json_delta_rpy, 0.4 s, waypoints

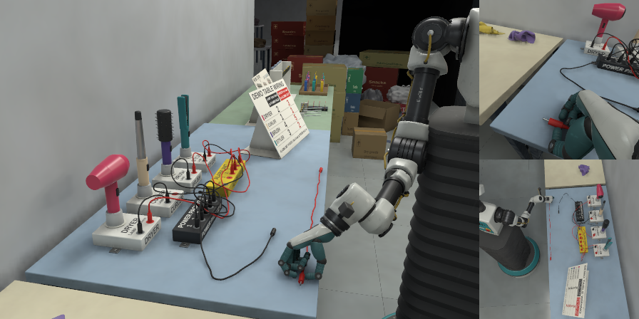R 569 -297 796, 46 16 -87, 33 -94 0, 8, tips 18 31 106, 18 63 107, 6 44 74, -10 40 66, -22 39 60. Base. Camera 1300 19 1379, -78 -52 -34, -55 83 0

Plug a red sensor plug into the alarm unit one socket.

{"arm": {"position": {"x": -0.8, "y": 0.0, "z": -2.5}, "rotation": {"roll": 0.0, "pitch": 0.2, "yaw": 0.0}, "grip": 0.01, "thumb": {"thumb_x": -0.2, "thumb_y": 4.1, "thumb_z": -0.1}, "index": {"index_x": 1.3, "index_y": -6.5, "index_z": 0.2}, "middle": {"middle_x": 0.0, "middle_y": 0.4, "middle_z": -0.8}, "ring": {"ring_x": -0.1, "ring_y": 0.4, "ring_z": -0.1}, "little": {"little_x": 0.2, "little_y": 0.1, "little_z": 0.0}}, "base": {"forward": -0.1, "left": -0.1, "turn_left": 0.0}}
